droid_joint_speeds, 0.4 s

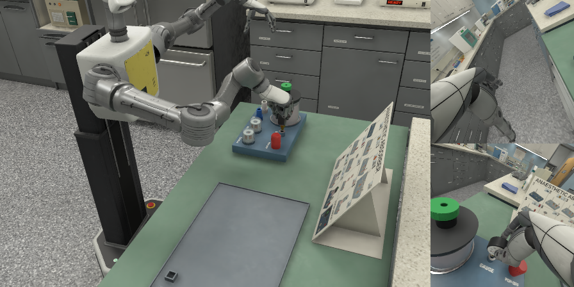R joints 79 33 -76 111 43 -84 106, 647 60 128, 5 21 -98, 99 -10 3, 9, tips 16 32 134, 19 66 135, 7 49 67, -11 47 60. L joints -4 80 37 132 73 -100 50, 443 540 274, -1 -1 -100, -93 -36 1, 104, tips 9 10 133, 25 -112 135, 7 -113 135, -11 -113 131. Torso joints 696. Base. Camera 888 -1304 954, -29 77 -56, 95 31 -7

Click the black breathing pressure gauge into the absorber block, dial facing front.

[-0.01, -0.03, -0.01, -0.02, 0.01, -0.05, 0.04, 1.00, 0.000, 0.000, 0.000, 0.000, 0.000, 0.000, 0.000, 0.000, 0.000, 0.000, 0.000, 0.000, 0.00, 0.00, 0.00, 0.00, 0.00, 0.00, 0.00, 0.00, 0.000, 0.000, 0.000, 0.000, 0.000, 0.000, 0.000, 0.000, 0.000, 0.000, 0.000, 0.000, 0.000, 0.000, 0.000, 0.000]
